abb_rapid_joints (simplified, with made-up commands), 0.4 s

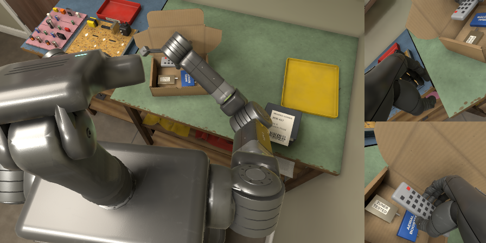R joints 51 9 -49 95 16 -92 44, 535 -1 897, 2 0 -100, 99 12 2, 37, tips 15 26 124, 21 79 126, 4 77 126, -13 77 122, -28 76 109. L joints 32 58 -31 123 49 -70 27, 451 245 908, 7 -2 -100, -94 34 -7, 30, tips 15 -24 124, 21 -69 125, 4 -69 125, -12 -70 122, -28 -72 110. Torso joints 288. Base. Camera -46 -140 1621, 42 12 -90, 12 -99 -7
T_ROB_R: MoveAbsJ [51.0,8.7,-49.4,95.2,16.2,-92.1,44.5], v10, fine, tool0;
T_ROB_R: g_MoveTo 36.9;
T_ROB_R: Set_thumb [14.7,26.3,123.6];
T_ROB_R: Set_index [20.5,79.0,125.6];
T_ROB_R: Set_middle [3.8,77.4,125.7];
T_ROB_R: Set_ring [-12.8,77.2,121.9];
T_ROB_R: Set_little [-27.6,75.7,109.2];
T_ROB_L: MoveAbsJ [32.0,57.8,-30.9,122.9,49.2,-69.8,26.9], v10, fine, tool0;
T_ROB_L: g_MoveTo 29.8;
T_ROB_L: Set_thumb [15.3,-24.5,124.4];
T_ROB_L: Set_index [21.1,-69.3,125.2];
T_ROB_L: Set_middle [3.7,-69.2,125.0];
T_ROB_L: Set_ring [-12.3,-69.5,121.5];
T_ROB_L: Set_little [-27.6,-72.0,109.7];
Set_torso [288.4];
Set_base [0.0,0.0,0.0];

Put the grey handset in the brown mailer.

T_ROB_R: MoveAbsJ [51.2,7.8,-49.9,94.6,15.5,-91.9,45.2], v20, fine, tool0;
T_ROB_R: g_MoveTo 21.5;
T_ROB_R: Set_thumb [13.7,44.8,118.3];
T_ROB_R: Set_index [20.5,73.4,125.2];
T_ROB_R: Set_middle [4.0,65.9,123.1];
T_ROB_R: Set_ring [-12.5,75.7,121.5];
T_ROB_L: MoveAbsJ [32.0,57.7,-31.0,123.0,49.2,-69.8,27.0], v10, fine, tool0;
T_ROB_L: Set_thumb [15.4,-24.4,124.4];
T_ROB_L: Set_index [21.1,-69.2,125.1];
T_ROB_L: Set_middle [3.7,-69.5,125.3];
T_ROB_L: Set_ring [-12.3,-69.6,121.5];
T_ROB_L: Set_little [-27.5,-72.0,109.7];
Set_base [0.0,0.1,0.0];
